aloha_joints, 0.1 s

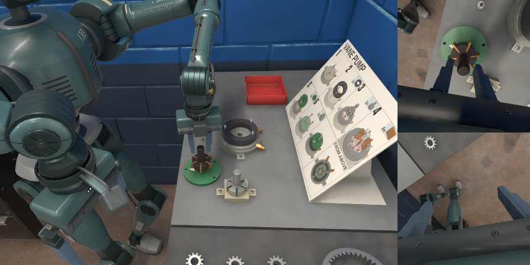R joints -25 128 31 116 -59 76 -139, 385 -287 245, 0 0 -100, 0 -100 0, 110. L joints 104 24 -113 106 98 -70 15, 413 63 100, 0 -1 -100, 89 46 0, 34. Torso joints 428. Base. Camera 639 -440 636, -31 69 -66, 93 37 -6
[1.817, 0.421, -1.969, 1.848, 1.717, -1.220, 0.267, 0.30, -0.444, 2.240, 0.544, 2.024, -1.025, 1.322, -2.431, 1.00, 0.428, 0.000, 0.000, 0.000]

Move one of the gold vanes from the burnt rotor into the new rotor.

[1.868, 0.433, -1.955, 1.851, 1.770, -1.247, 0.378, 0.30, -0.445, 2.241, 0.544, 2.024, -1.025, 1.321, -2.431, 1.00, 0.428, 0.000, 0.000, 0.000]
